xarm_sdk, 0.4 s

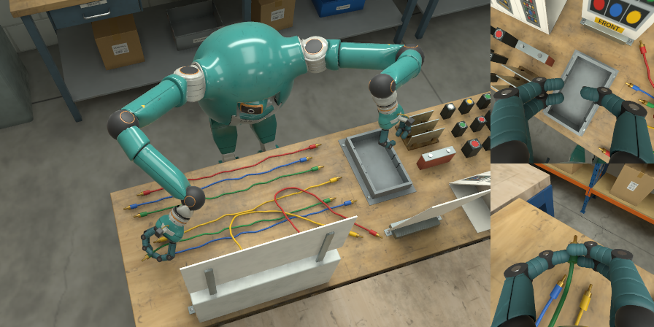R 595 -499 978, 31 -72 -62, -84 -52 18, 2, tips 0 -12 130, 12 1 127, -12 13 131. L 510 345 1093, 35 31 -89, 42 -89 -15, 22, tips 0 20 130, 12 -19 131, -12 -19 131. Base. Camera 1146 -378 2390, -47 16 -87, 31 95 0
right.set_servo_cartesian([594.9, -499.4, 977.8, 164.0, -49.6, -45.7])
right.set_gripper_position(15)
right.move_thumb(0.0, -12.2, 129.5)
right.move_index(11.5, 1.0, 126.7)
right.move_middle(-11.5, 13.3, 131.5)
left.set_servo_cartesian([510.3, 344.9, 1092.7, -170.6, -26.2, 21.1])
left.set_gripper_position(146)
left.move_thumb(0.0, 19.9, 129.8)
left.move_index(11.5, -18.8, 130.7)
left.move_middle(-11.5, -18.8, 130.7)
base.move(0.0, 0.0, 0.0)

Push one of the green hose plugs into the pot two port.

right.set_servo_cartesian([611.2, -477.8, 999.7, 170.6, -48.4, -34.2])
right.set_gripper_position(0)
right.move_thumb(0.0, -5.1, 124.3)
right.move_index(11.5, 0.9, 126.7)
right.move_middle(-11.5, 2.4, 125.5)
left.set_servo_cartesian([510.1, 344.9, 1092.9, -170.6, -26.2, 21.1])
left.set_gripper_position(150)
left.move_thumb(0.0, 20.1, 129.8)
left.move_index(11.5, -19.5, 130.4)
left.move_middle(-11.5, -19.5, 130.4)
